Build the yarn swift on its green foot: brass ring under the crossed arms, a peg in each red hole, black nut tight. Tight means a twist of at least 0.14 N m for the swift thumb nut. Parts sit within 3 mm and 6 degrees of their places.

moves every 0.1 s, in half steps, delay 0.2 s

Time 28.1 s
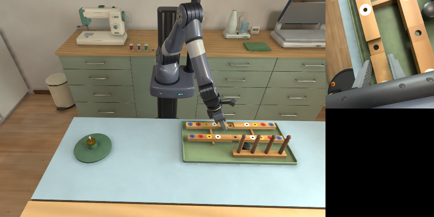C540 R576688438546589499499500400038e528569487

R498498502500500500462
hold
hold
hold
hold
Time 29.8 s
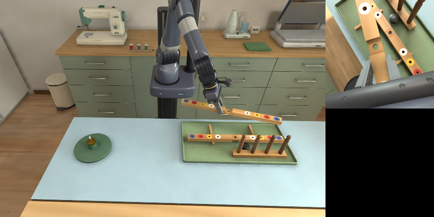C540 R566659435543589484465500406029e518556507

R444468485498538500500
R441476487498538500500
R440480486500538500500
R436484484500538500500
R436488486500538500500
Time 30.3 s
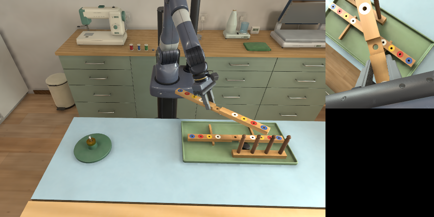C540 R552651431534589469433500425029e512552516

R436492486498538500500
R436494486498538500500
R436498486500536500500
R435500488500536500500
R437502488500538500500
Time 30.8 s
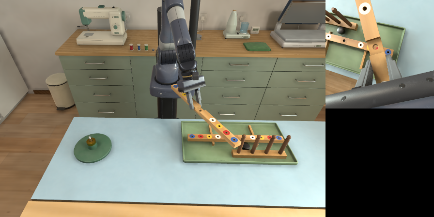C540 R534649427520589459411500455029e509550520

R435504488498538500500
R435506488498538500500
R435508488500538500500
R437508488500536500500
R435508488500536500500
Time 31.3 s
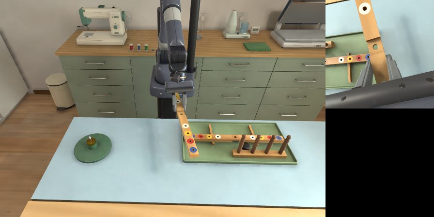C540 R515651422503589454400500493029e507551519

R437508490498538500500
R437510490498538500500
R435508489500538500500
R435508489500538500500
R437510490500538500500
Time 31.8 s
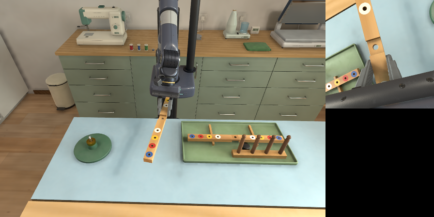C540 R499653419488589456403500526029e505552515

R439508490500538500500
R436510492500538500500
R436508492498538502500
R436508492500538502500
R438508492500536500500
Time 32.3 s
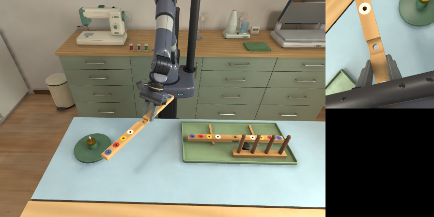C540 R482656416473589464419500559029e502555507

R438510492498538500500
R438510492498538502500
R440508493500536500500
R438508492500538500500
R438508492500538500500
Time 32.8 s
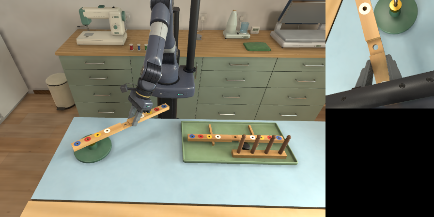C540 R463660413461589477449500586029e497560496

R438510492500538502500
R438510492500536502500
R434510493500536502500
R422512491498536500500
R415516487498534500500
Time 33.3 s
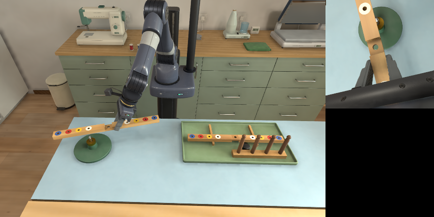C540 R446663411455589493483499599029e490568486

R419522488500524502500
R437524490500512502500
R464518494
R484512498
R498504502500500502500
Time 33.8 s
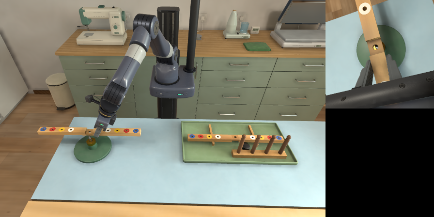C540 R428668407455589502503499600029e481578478

R500500502
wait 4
R502496502
R503496503
hold
hold
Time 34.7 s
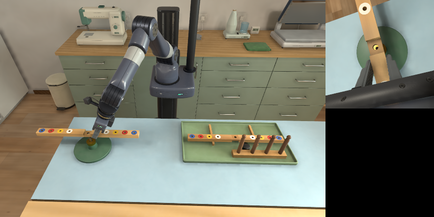C540 R427670407454589502503500600029e480579477

hold
R500500502
R498502502
R496506501
R498508502
R500508502
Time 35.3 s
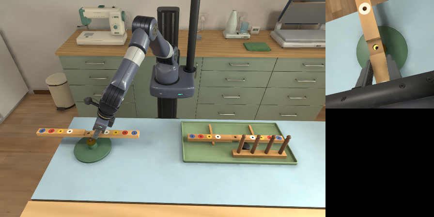C540 R427670407454589502502500600029e480580477

R501508504
R501510504
R502510502
R500508502
R500508502
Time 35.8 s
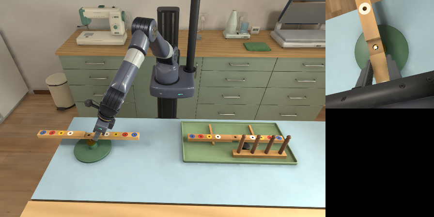C540 R427674407454589502502500600029e480581476

R500508502
R502508502
R502510502
R500514502
R500508502
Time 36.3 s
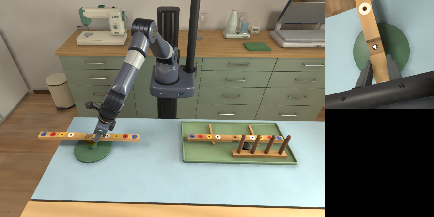C540 R427676407454589501502500600029e479582475

R500508502
R500508502
R500510502
R500508502
hold
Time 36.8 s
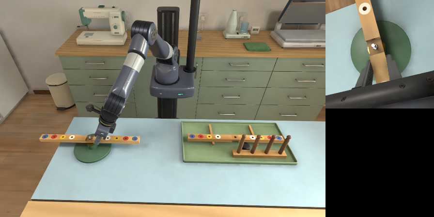C540 R427680407454589502502500600029e479583474

hold
R500498502500500500500
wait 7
R500498502500500500515
hold
hold
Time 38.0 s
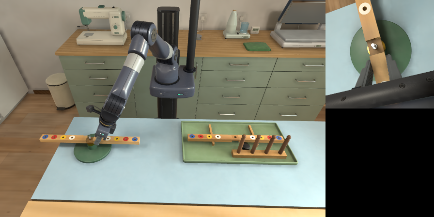C540 R427680407454589502502499600029e479584474

hold
R502498502
R506486501
R512470501
R534460502498494500500
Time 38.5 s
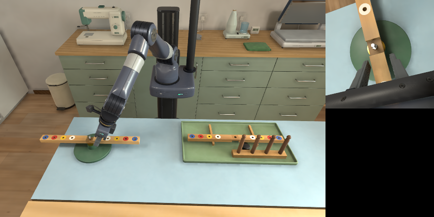C540 R427680407454589502503499600044e479584474

R559460503500486500500
R573470504500478500500
R573484502500468498500
R567492503500464498500
R557496503500464500500
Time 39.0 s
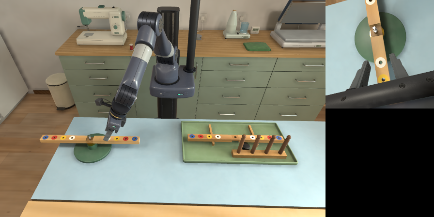C540 R442671407455589494485500599044e487574480

R555498502500462500500
R553498502500462500500
R553498502500464500500
R551498501500464500500
R553498502500462500500
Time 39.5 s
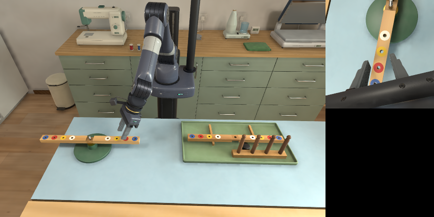C540 R456671408459589480455500589044e493568485

R553500502500462498500
R553498502500464498500
R555498502500464500500
R555498502500464500500
R552500504500464500500
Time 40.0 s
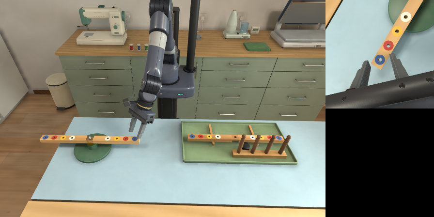C540 R471671408469589467427499568044e497564491

R552498504500462500500
R552498504500462500500
R555500502500462498500
R555498502500464498500
R554498504500464500500
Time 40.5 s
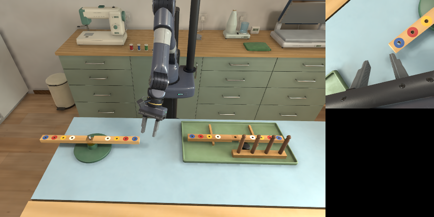C540 R487671408484589458406500535044e501561495

R554500506500462500500
R552500506500462500500
R552498504500464500500
R554498504500464500500
R554498506500462500500
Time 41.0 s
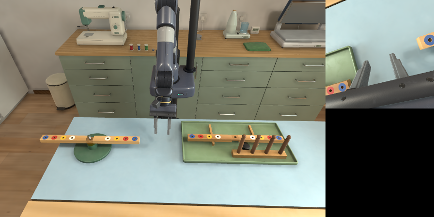C540 R501671409498589455400500504044e503560497

R552498506500462500500
R554498506500462500500
R556500506500462500500
R554500508500462500500
R554500508500462500500
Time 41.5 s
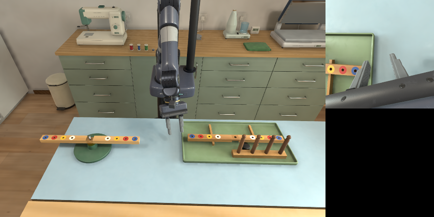C540 R516670410514589457405500469044e506560497

R554498508502464500500
R554498508502462500500
R552498507500462500500
R552500507500462498500
R554498508500464498500
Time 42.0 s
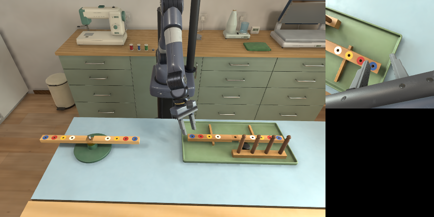C540 R531670412528590465422500437044e508561495

R552498507500464500500
R554498508500462500500
R551500509500464500500
R551500509500464500500
R552498507500462500500
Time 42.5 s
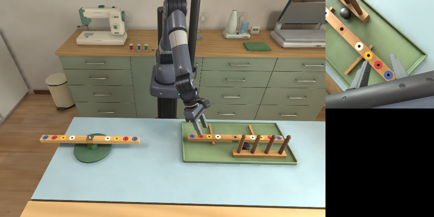C540 R546670414538589477449500414044e512563492

R554498508500462500500
R559502511500464500500
R567504511500464500500
R570512509500470500500
R568522509500478498500
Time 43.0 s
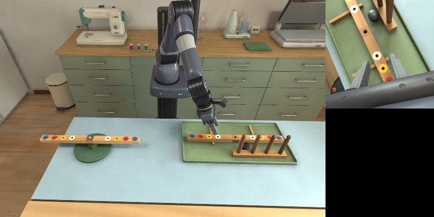C540 R563671416544590494485500401044e519568486

R548524507500488498500
R522520503
R504510501
R500502502
hold
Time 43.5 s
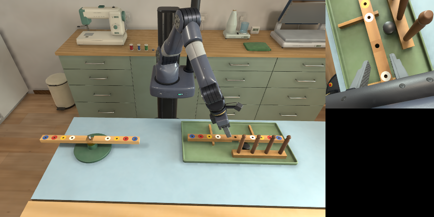C540 R574676417545589499496500400044e525573482

hold
hold
hold
R496498501
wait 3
R505516503500498500500
R512534503
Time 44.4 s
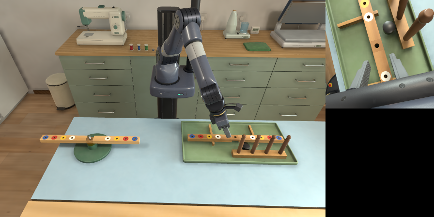C540 R574677417545589498496500400044e525573482

R512542503498498498500
R506542501498498498500
R500532502
R500520502
R500508502
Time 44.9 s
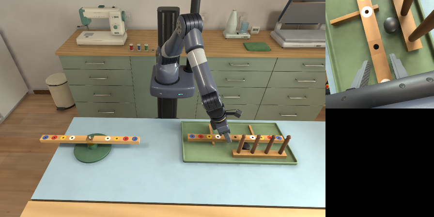C540 R576687417546589499498500400044e528578478

hold
hold
R498498502500500500460
R498498502500500500460
R498498502500500500460
R498498502500500500465
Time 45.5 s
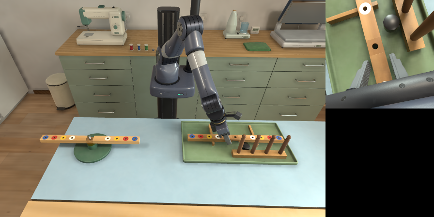C540 R576688417545589499498500400035e528579477

hold
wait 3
R498478502
R498456502
R493432503
R485416503
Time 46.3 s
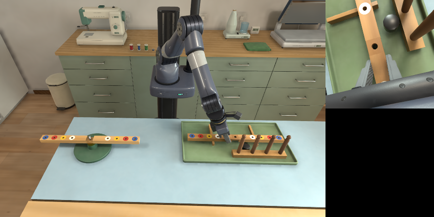C540 R576687417545589499498500400029e528578478

R473418502
R465426502
R451432501500504500500
R438440501500510500500
R430452501500514498500
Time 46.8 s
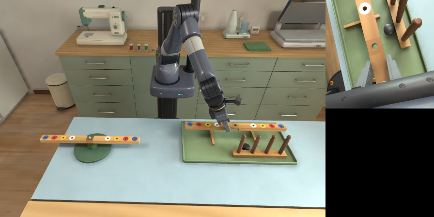C540 R571667418545589499498500400029e522569486

R422462501500518498500
R412470501500526500500
R403478501500532500500
R396486499500534500500
R390494498500536500500
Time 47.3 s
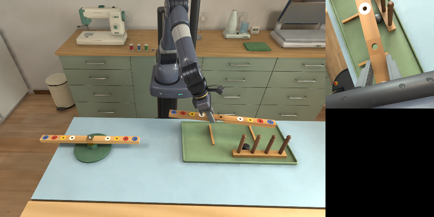C540 R551655417545589492481500402029e512561495

R389500500500536500500
R389504500500538502500
R389506500500538502500
R392506498500536500500
R387506499500536500500
